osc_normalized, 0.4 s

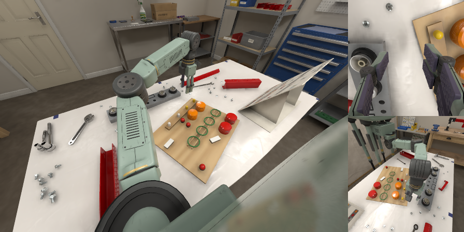R 719 -392 100, 0 1 -100, -100 -5 0, 55. Base. Head -29 48. Camera 225 -38 505, 59 -32 -74, -48 -88 0

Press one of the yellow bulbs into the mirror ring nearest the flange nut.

[-0.320, -0.136, 0.001, 0.000, 0.000, 0.000, 0.08, 0.000, 0.000, 0.000, 0.000, 0.000]
